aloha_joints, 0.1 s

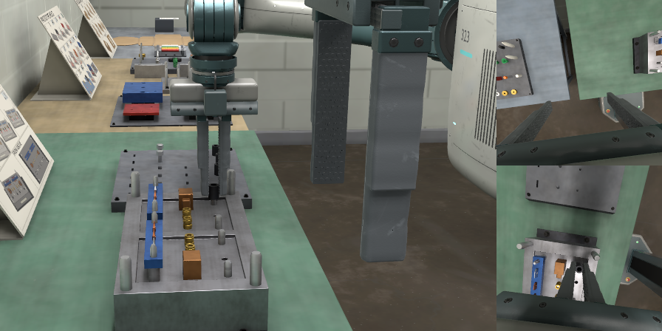R joints 92 35 -89 123 -87 91 -2, 489 -123 75, 0 0 -100, -100 0 0, 16. L joints 127 76 -97 108 -72 115 -145, 446 504 278, 0 0 -100, 0 -100 0, 128. Torso joints 665. Base. Camera 570 937 435, -12 -95 -29, -99 12 1
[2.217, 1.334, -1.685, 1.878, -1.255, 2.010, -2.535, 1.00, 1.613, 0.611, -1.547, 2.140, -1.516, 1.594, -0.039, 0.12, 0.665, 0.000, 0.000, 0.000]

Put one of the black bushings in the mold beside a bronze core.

[2.217, 1.334, -1.685, 1.878, -1.255, 2.010, -2.535, 1.00, 1.595, 0.613, -1.556, 2.143, -1.540, 1.585, -0.038, 0.00, 0.665, 0.000, 0.000, 0.000]
